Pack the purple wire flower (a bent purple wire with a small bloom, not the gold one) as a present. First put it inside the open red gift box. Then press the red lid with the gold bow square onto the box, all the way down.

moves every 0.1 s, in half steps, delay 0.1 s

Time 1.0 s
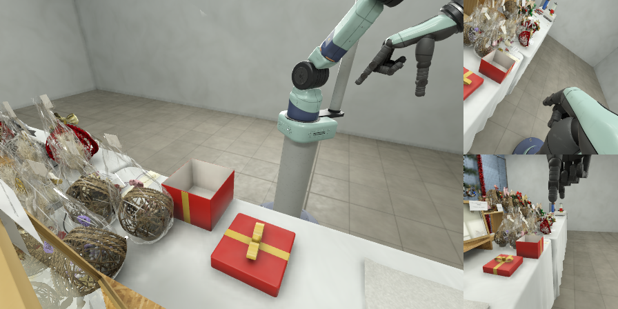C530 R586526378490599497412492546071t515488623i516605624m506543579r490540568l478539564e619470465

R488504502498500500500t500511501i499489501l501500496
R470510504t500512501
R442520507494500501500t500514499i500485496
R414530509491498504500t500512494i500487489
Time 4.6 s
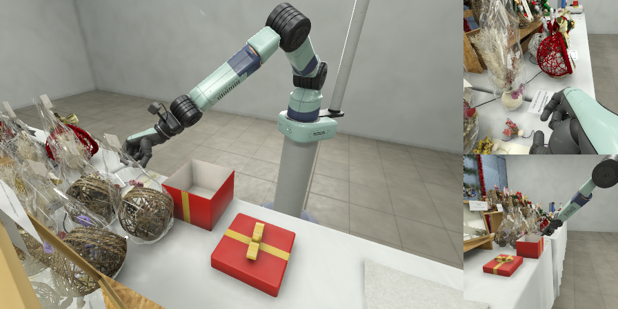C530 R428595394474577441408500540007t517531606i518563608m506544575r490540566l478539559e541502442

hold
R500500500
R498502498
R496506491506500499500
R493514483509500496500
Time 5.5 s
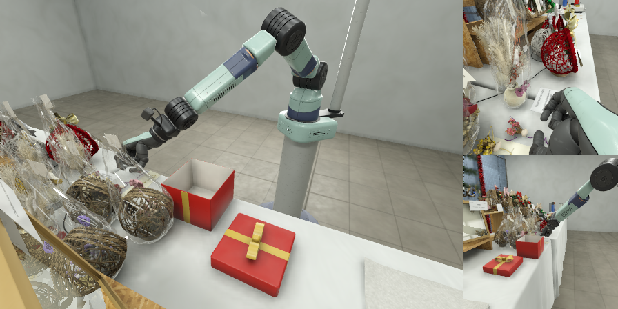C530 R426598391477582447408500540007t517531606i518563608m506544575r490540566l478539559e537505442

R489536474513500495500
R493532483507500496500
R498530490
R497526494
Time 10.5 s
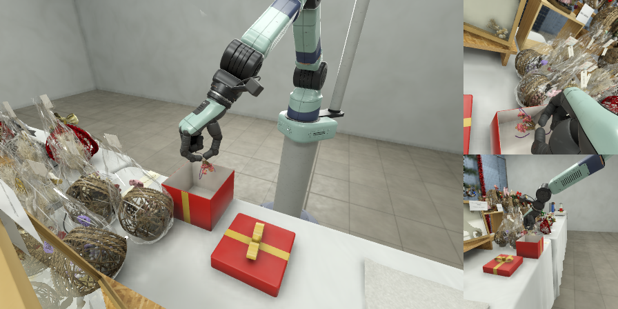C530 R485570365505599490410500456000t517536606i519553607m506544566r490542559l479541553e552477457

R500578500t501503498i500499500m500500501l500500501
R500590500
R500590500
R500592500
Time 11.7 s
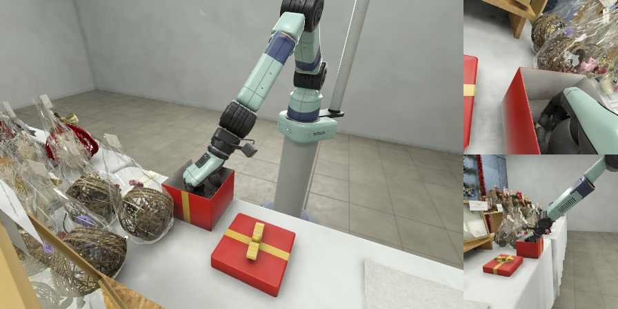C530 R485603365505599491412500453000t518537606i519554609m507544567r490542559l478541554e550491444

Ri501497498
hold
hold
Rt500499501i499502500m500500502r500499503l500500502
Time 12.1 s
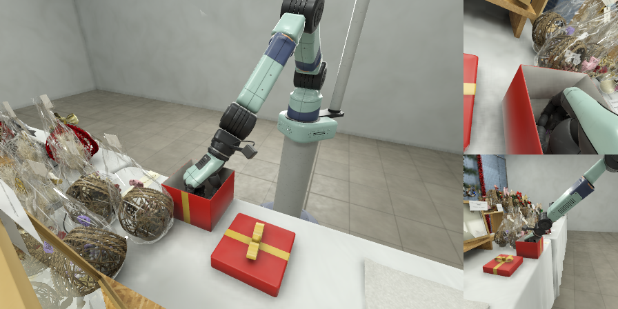C530 R485604365505599490411500453000t518538605i519552607m507544567r490542559l478541554e550491444

R500496500t499498501i499504501m500501503r500498503
R500484500t499490503i498511501m500500505r500498504
R500466500t500493502m500500505r500499503l500500502e494482520
R500442500t500495500m500499504
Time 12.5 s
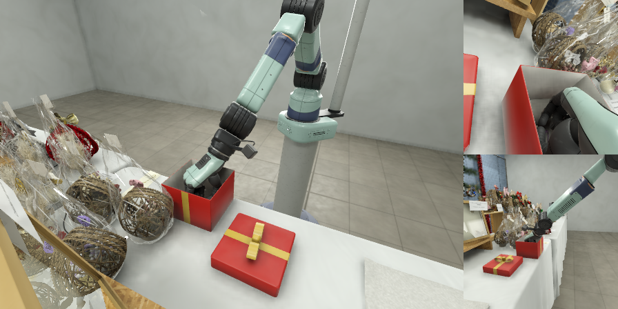C530 R485603365505599491412500453000t517536606i519556608m507544570r490540562l478541556e550491444

R498420500r500500502
R500400500r500500502l501498503
R498390500
R500390500l500499501
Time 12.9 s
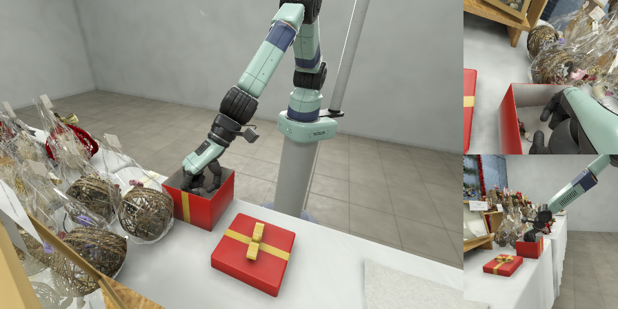C530 R485592365505599490411500454007t518531606i518563608m507543574r490540565l478540558e549485449

R500400500l500500501
R500420500
R500442500
R502466500
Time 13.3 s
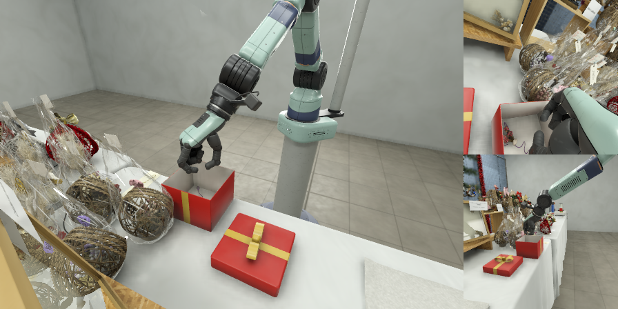C530 R484575365505599490411500454007t518531606i518563608m507543574r490540566l479539560e550478456

hold
Rl500500499
hold
hold
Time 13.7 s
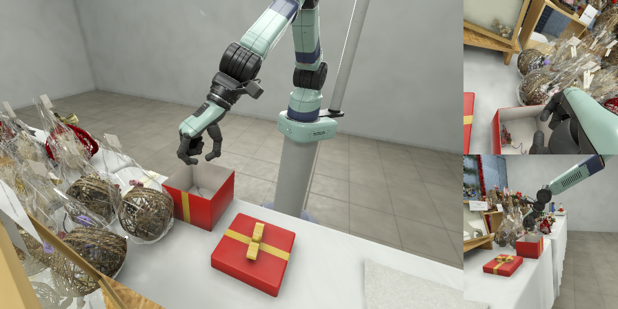C530 R485571365505599490411500453007t518531606i518563608m507543574r490540566l479539560e551477458

R503500495501494504500t500495501i500505500
R506500491499488506500
R513500485498478513500t500496500
R519500480497470515500
R526500477498464519500
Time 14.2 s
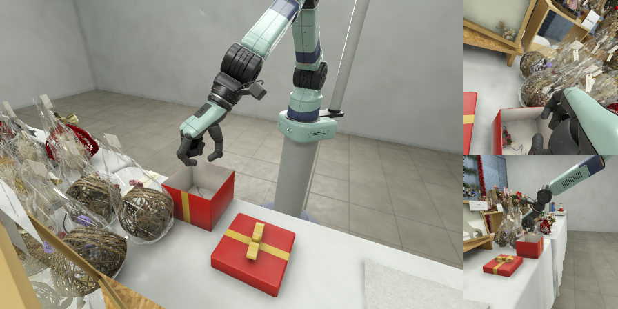C530 R485571364502600491414497449014t518526607i518568608m507543574r490540566l479539559e551477458

R527500472496460521500
R529502472496460521500
R529502472496458521500
R529502472496458523500
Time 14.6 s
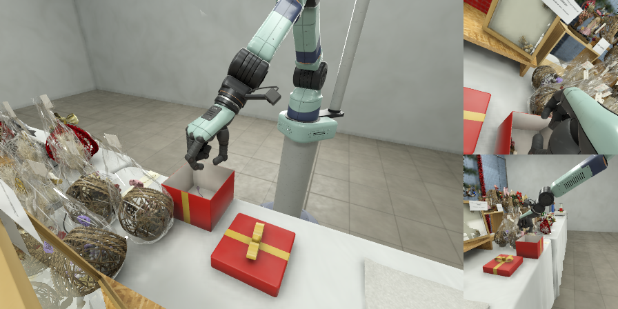C530 R489571359493599488428487432014t518526606i518568608m507543574r490540566l479539559e552476459

R527500472496458523500
R527500472496458521500
R528502474496460521500
R526502475496460521500
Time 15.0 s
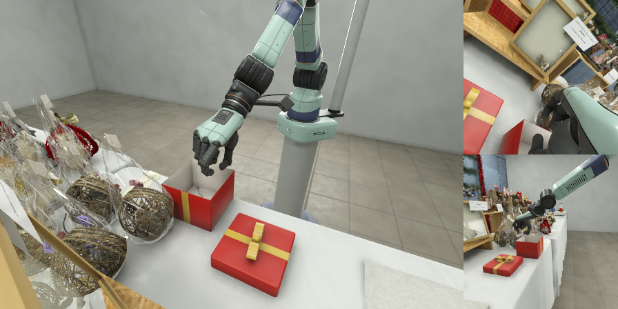C530 R494571354484597484449478417014t518526606i518568608m507543574r490540566l479539559e551476459

R529502472494458522500
R525502473494458522500
R527502472496458521500
R527502472496458523500
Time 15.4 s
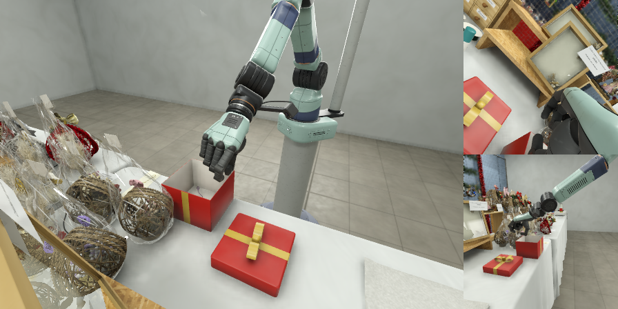C530 R498571350477594477472471408014t518526606i518568608m507543574r490540566l479539559e546477461

R527504472496458523500
R526508475496458521500
R526510475496458521500
R524514477496458521500
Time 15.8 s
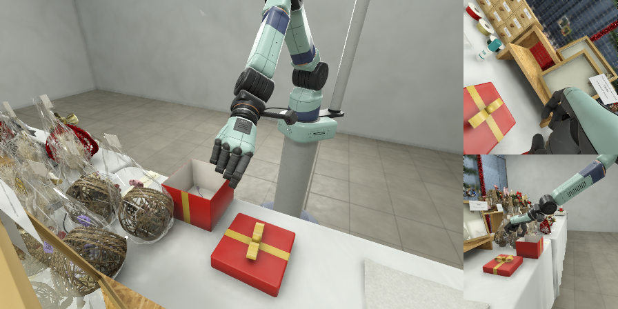C530 R502571345471591469499468405014t518526606i518568608m507543574r490540566l479539559e537481464

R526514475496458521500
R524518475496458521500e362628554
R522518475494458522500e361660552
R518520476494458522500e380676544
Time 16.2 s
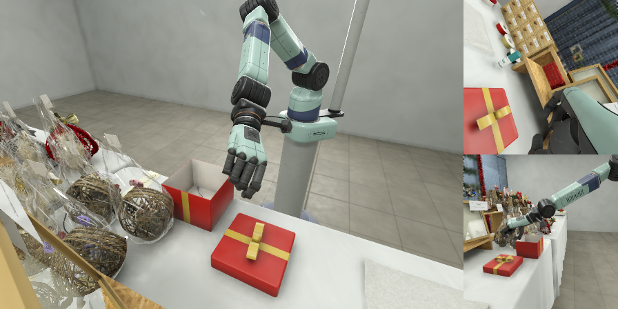C530 R506574340468586461526468409014t518526606i518568608m507543574r490540566l479539559e519494470

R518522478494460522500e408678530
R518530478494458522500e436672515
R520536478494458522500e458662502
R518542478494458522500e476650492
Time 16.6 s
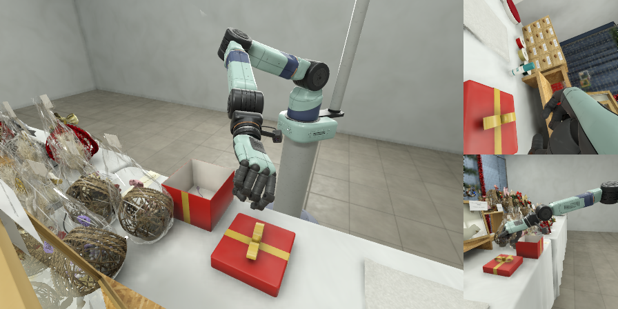C530 R509578336468581451550471418014t518526606i518568608m507543574r490540566l479539559e502522476

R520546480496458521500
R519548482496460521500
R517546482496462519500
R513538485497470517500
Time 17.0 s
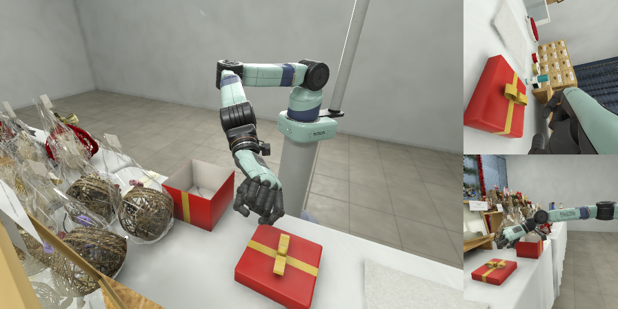C530 R512585332471576442570476433014t518526606i518568608m507543574r490540566l479539559e500545474

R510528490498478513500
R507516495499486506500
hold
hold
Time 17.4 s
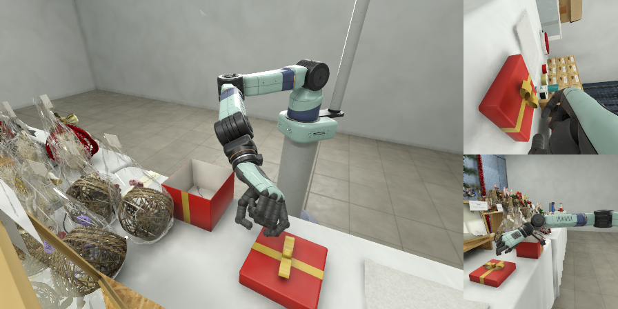C530 R515590330474573437581481445014t518526606i518568608m507543574r490540566l479539559e501554471

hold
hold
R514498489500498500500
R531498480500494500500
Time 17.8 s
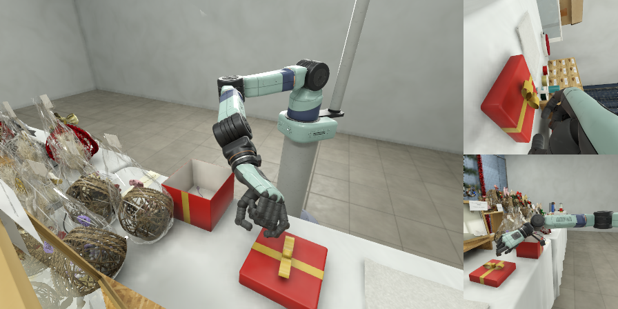C530 R515590330475573437582481446014t518526606i518568608m507543574r490540566l479539559e501555471

R554498465500490500500
R567498458498486500500
R565500459498486502500e529512451
R555500467498488500500
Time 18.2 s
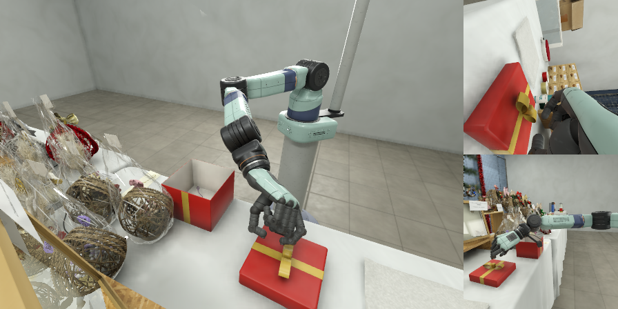C530 R523590325479573435585481451014t518526606i518568608m507543574r490540566l479539559e504555466

R533500479
hold
hold
hold
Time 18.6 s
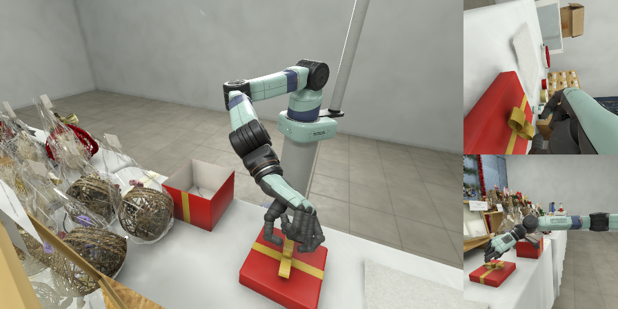C530 R529590321481573434587481454014t518526606i518568608m507543574r490540566l479539559e507557461

R500510500
R500518500
R500528500502500500500
R502530500
R502530500
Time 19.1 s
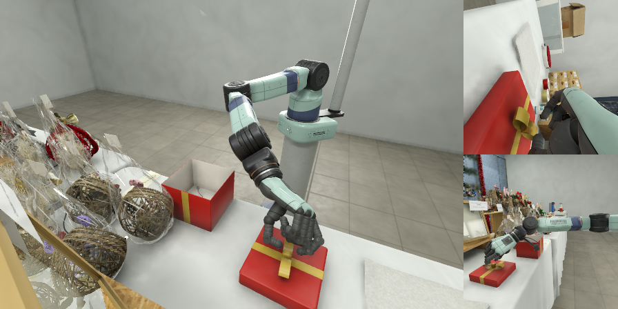C530 R529592321481573434587481454014t518526606i518568608m507543574r490540566l479539559e508558461

R502528500
hold
R500510500
hold
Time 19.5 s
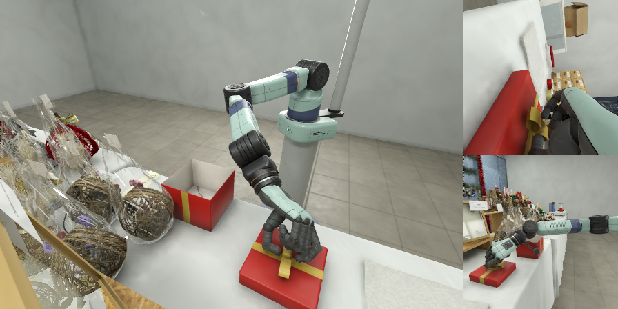C530 R529597321481573434587481454014t518526606i518568608m507543574r490540566l479539559e508561461

hold
hold
Rt500505500i500495499
hold
Ri500495500
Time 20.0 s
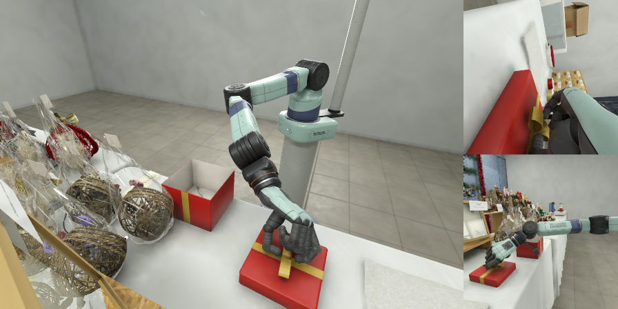C530 R529597321481573434587481454011t518528606i518566608m507543574r490540566l479539559e508561461

Ri501495500
Rt500501500i501495500
Rt500501500i501495500
Rt500499500i500499500
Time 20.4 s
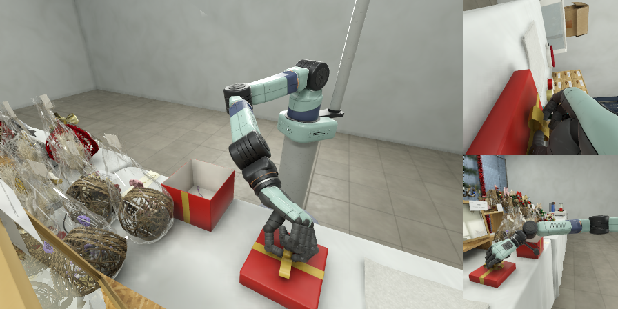C530 R529597321481573434587481454005t518531606i518560608m507543574r490540566l479539559e508561461

Rt500501499i500498499r500500499
Rt500504498i500496497m500500497r500500497l501500497
hold
R500496500t501506498i501494498m500500497r500500497
R500482502501500504500m500500497r500500497l501500498
R499464504503504506500m500500497r500500497l500500498
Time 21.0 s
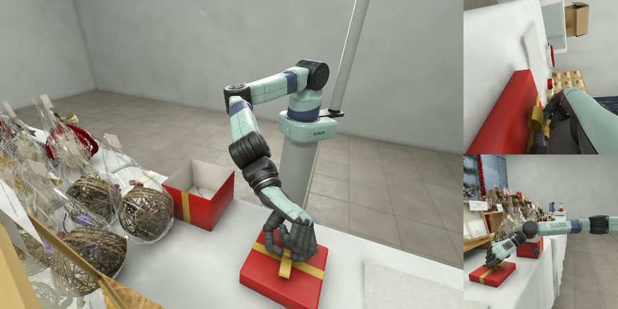C530 R529597321481573434587481454004t518532606i518560608m507543571r490540563l479539557e508561461

R492444512503516506500i501494497m500500497r500500497l500500498e482432514
R486434521503528504500t500505497m500500497r500500497l500500498
R481428528502538502500
R480428532502544502500m500500497r500501498l500501498
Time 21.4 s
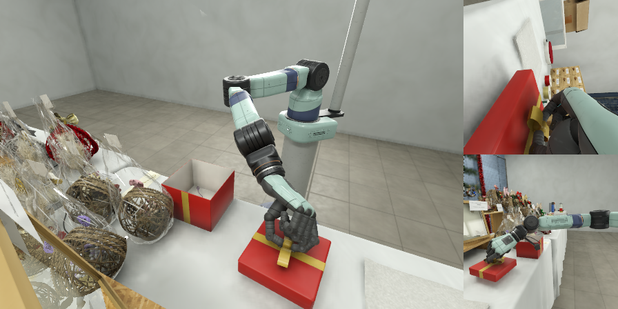C530 R528590323475574437584484448004t518532607i518559608m507543567r491540560l479539554e506552462

R478428535502546502500e519300523
R477430537500548500500e544294516
R475432540500548500500m500501498r499501499l500501499e552322516
R473438540500548498500
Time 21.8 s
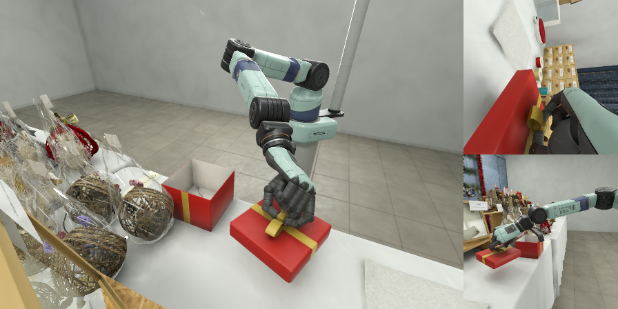C530 R523578328459574446568486428004t518532607i518559608m507543565r491540558l479540552e507522466

R470444543502548498500
R464452544500548500500m500501499r500501499l500501499
R459460549500548500500
R455470552500548500500
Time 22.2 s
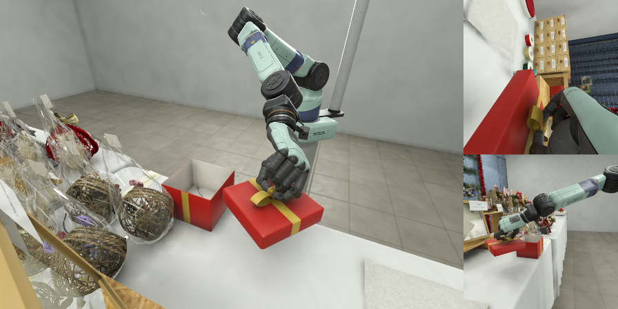C530 R518569336446574459547486413005t518532607i518559608m507545563r490541557l478541552e513503470

R450482557500548500500r500502499
R446492559500548500500
R445498562500548500500e501486516
R443500560500548500500e501488514
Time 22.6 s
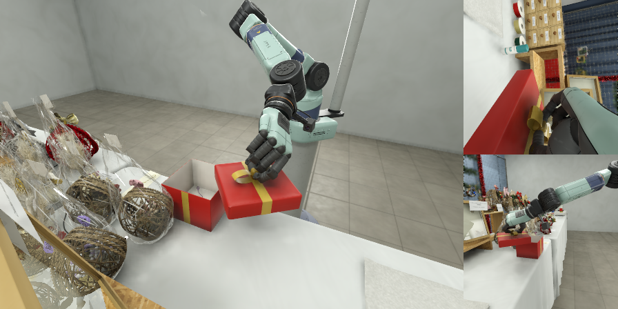C530 R510565346437574475522486404005t518532607i518559608m507545562r490543556l478542551e514498474

R439502561500548502500e502490510
R436504559500548502500e503490506
R430508557500548502500e502496502
R425510552500548500500
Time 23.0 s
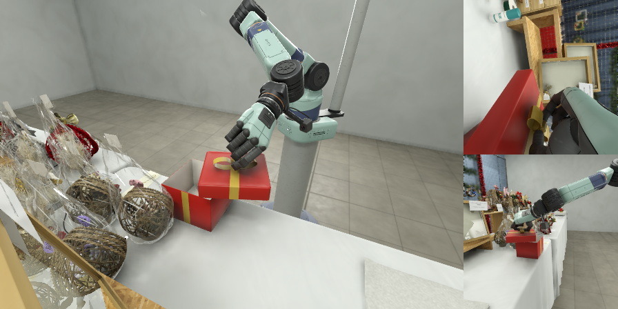C530 R500565356433574492495485401005t518532607i518559608m507545562r490543556l478542551e514496476

R421514544500546500500
R421516536502542500500
R434516527502534500500
R449512518500524500500
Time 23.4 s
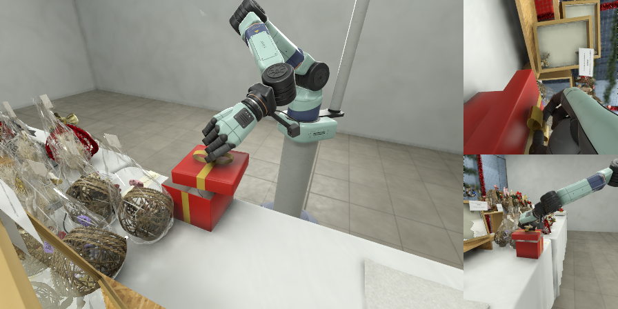C530 R487567365433574510470485406005t518532607i518559608m507545562r490543556l478542551e514497475

R470508512500514500500
hold
Rt498504498
hold
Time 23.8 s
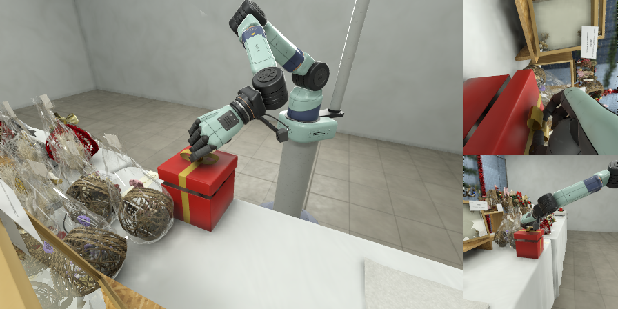C530 R481569368435574517460486410005t518532607i518559608m507545562r490543556l478542551e514498474

hold
R498502498
R496504499504500497500
R491508498505498493500
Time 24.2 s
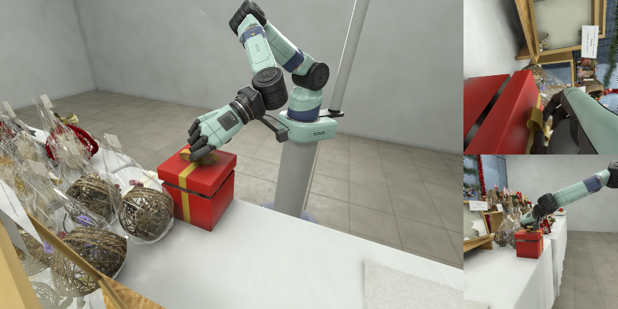C530 R480569368435574518459486410005t517532607i518559608m507545562r490543556l478542551e514498474

R491510498504496491500
R492512500504496491500
R496514499
R500514500e492512500
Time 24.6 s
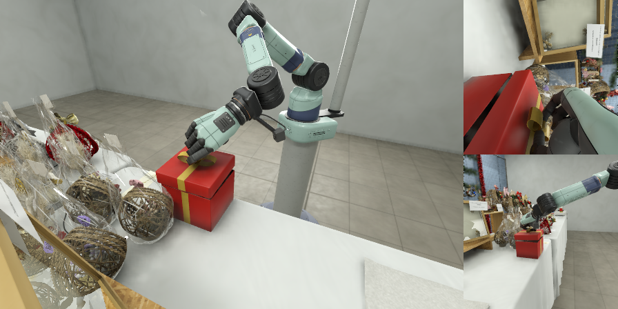C530 R479570368437576519460490409005t517532607i518559608m507545562r490543556l478542551e513500474

R504512501
R507508503
R509506502
R507506503498500502500
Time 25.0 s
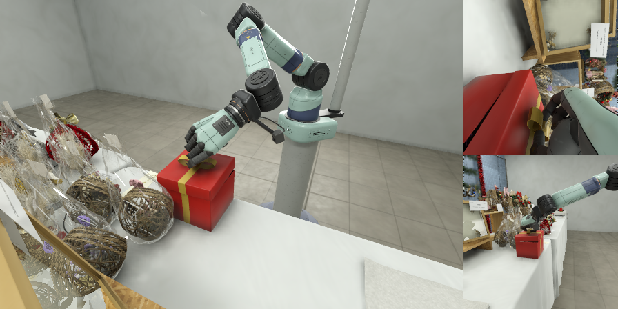C530 R480572368438576519461491409005t517532607i518559608m507545562r490543556l478542551e512501474

R504506501t500504497
R502508502497500507500
R502510500497500507500
R500514500497500507500
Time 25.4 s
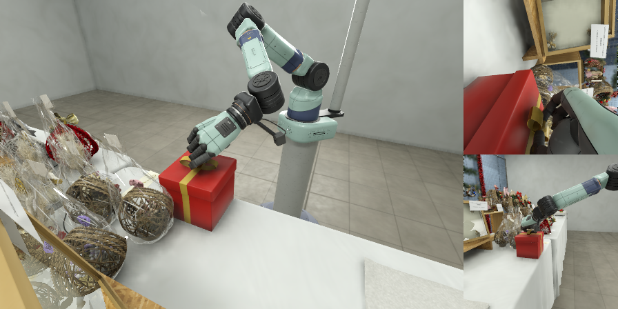C530 R480573368437576518461489409005t517532607i518559608m507545562r490543556l478542551e512501474

R500514500
R498516500
R500516500500500502500
R500518500
